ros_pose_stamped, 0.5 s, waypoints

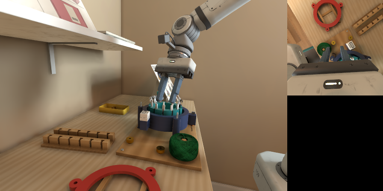R 461 41 955, 13 38 -91, 95 -32 0, 34. Base. Camera 362 482 1060, 36 -91 -22, -93 -37 3
pose: {position: {x: 0.4611, y: 0.0414, z: 0.9554}, orientation: {x: -0.794, y: -0.571, z: -0.170, w: 0.120}}
gripper: {position: 0.0337}
base: {forward: 0.0000, left: 0.0000, turn_left: 0.000}

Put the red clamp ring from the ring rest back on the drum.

pose: {position: {x: 0.4580, y: 0.1581, z: 0.9300}, orientation: {x: -0.798, y: -0.602, z: -0.015, w: 0.015}}
